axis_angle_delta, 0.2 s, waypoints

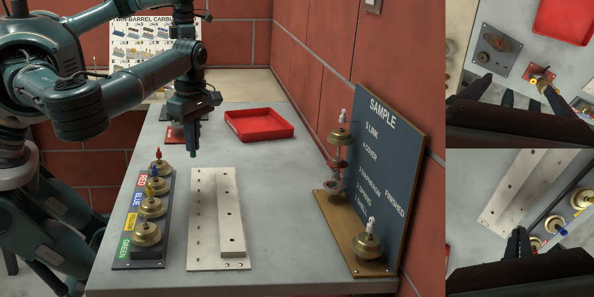R 382 -322 115, 1 1 -100, -80 -60 -2, 4. L 466 120 205, 0 0 -100, 0 -100 0, 110. Base. Camera 186 -1189 504, 27 87 -41, 96 -29 0

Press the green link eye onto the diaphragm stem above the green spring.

right position: -4.8 -7.5 -0.1; rotation: 0.00 0.01 -1.00 17.4; gripper: 0.0
left position: 0.0 0.0 0.0
base: 0.0 0.0 0.0
